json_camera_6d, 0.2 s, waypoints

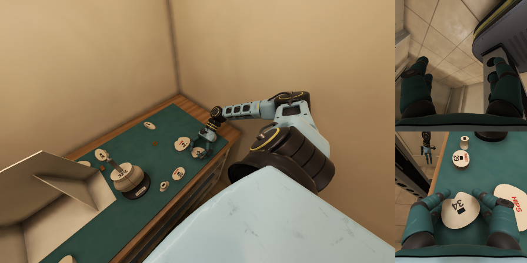R -2 106 677, -50 86 9, -77 -49 40, 36, tips 19 -26 131, 19 27 131, -19 44 131, -19 -44 131. L -110 908 512, 39 73 56, 8 -64 77, 112, tips 19 66 131, 19 -66 131, -19 -66 131, -19 66 131. Base. Head -46 50. Camera 1478, 0 -64 -77
{"right": {"position": [-0.002, 0.106, 0.677], "rotation": [-0.392, -0.130, -0.911, -0.774, -0.489, 0.403], "gripper": 0.036, "thumb": [0.019, -0.026, 0.131], "index": [0.019, 0.027, 0.131], "middle": [-0.019, 0.044, 0.131], "ring": [-0.019, -0.044, 0.131]}, "left": {"position": [-0.110, 0.908, 0.512], "rotation": [-0.919, 0.249, 0.306, 0.083, -0.636, 0.767], "gripper": 0.112, "thumb": [0.019, 0.066, 0.131], "index": [0.019, -0.066, 0.131], "middle": [-0.019, -0.066, 0.131], "ring": [-0.019, 0.066, 0.131]}, "base": [0.000, 0.000, 0.000], "head": [-0.797, 0.880]}

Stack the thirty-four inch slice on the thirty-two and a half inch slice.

{"right": {"position": [-0.002, 0.101, 0.671], "rotation": [-0.393, -0.131, -0.910, -0.774, -0.488, 0.404], "gripper": 0.027, "thumb": [0.019, -0.022, 0.130], "index": [0.019, 0.021, 0.129], "middle": [-0.019, 0.034, 0.131], "ring": [-0.019, -0.034, 0.131]}, "left": {"position": [-0.110, 0.908, 0.512], "rotation": [-0.919, 0.249, 0.306, 0.083, -0.636, 0.767], "gripper": 0.112, "thumb": [0.019, 0.066, 0.131], "index": [0.019, -0.066, 0.131], "middle": [-0.019, -0.066, 0.131], "ring": [-0.019, 0.066, 0.131]}, "base": [0.000, 0.000, 0.000], "head": [-0.797, 0.880]}
